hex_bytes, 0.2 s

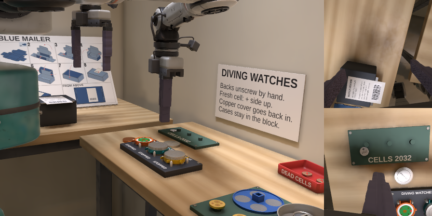R 13 217 923, 0 100 0, 35 0 -94, 0. L -218 97 1093, 0 100 0, 78 0 -62, 128. Base. Camera 277, 1 20 98, 100 -3 0

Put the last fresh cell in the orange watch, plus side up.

800800800800800800CBF800800800800800800000800800800
